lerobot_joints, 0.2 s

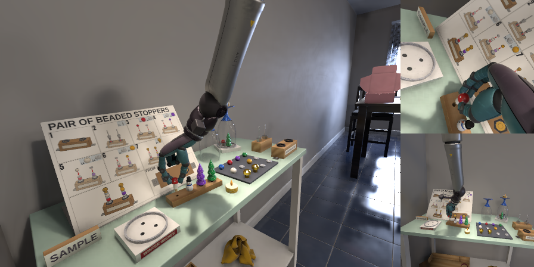R joints 22 66 4 86 85 27 -131, 615 -82 76, 3 2 -100, 85 53 4, 14, tips 15 31 124, 23 61 126, 6 61 125, -10 40 60, -21 39 55. Torso joints 888. Camera 230 244 321, 63 -74 -23, -77 -63 -7
{"j1.pos": 21.9, "j2.pos": 65.6, "j3.pos": 4.0, "j4.pos": 86.1, "j5.pos": 84.6, "j6.pos": 26.8, "j7.pos": -130.8, "grip.pos": 15, "thumb_x.pos": 14.7, "thumb_y.pos": 31.4, "thumb_z.pos": 124.4, "index_x.pos": 23.5, "index_y.pos": 60.7, "index_z.pos": 125.6, "middle_x.pos": 6.0, "middle_y.pos": 60.7, "middle_z.pos": 125.0, "ring_x.pos": -9.9, "ring_y.pos": 40.0, "ring_z.pos": 60.4, "little_x.pos": -21.4, "little_y.pos": 39.2, "little_z.pos": 54.7, "t1.pos": 887.7}

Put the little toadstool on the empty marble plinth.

{"j1.pos": 16.8, "j2.pos": 63.8, "j3.pos": -0.3, "j4.pos": 85.0, "j5.pos": 73.0, "j6.pos": 33.0, "j7.pos": -120.9, "grip.pos": 0, "thumb_x.pos": 15.2, "thumb_y.pos": 37.9, "thumb_z.pos": 122.8, "index_x.pos": 22.8, "index_y.pos": 57.3, "index_z.pos": 124.6, "middle_x.pos": 5.9, "middle_y.pos": 59.0, "middle_z.pos": 124.2, "ring_x.pos": -9.9, "ring_y.pos": 41.1, "ring_z.pos": 59.3, "little_x.pos": -21.3, "little_y.pos": 40.2, "little_z.pos": 53.2, "t1.pos": 887.6}
